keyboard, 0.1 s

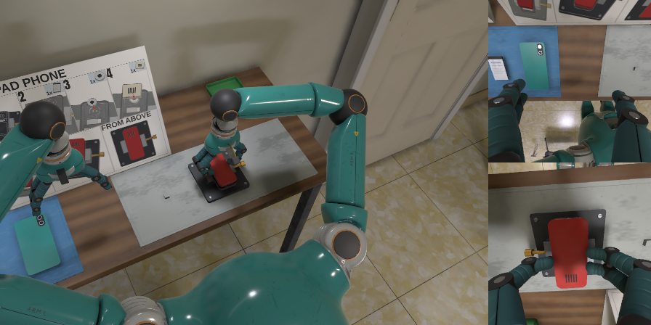R 35 954 688, 0 100 0, -88 0 -47, 43, tips 0 -30 130, 12 30 131, -12 30 131. L -282 843 511, 0 100 0, 91 0 43, 126, tips 0 75 145, 12 -74 147, -12 -74 147. Base. Camera 1001, 8 80 59, 99 -10 0

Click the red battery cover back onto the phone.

R> f2 x15
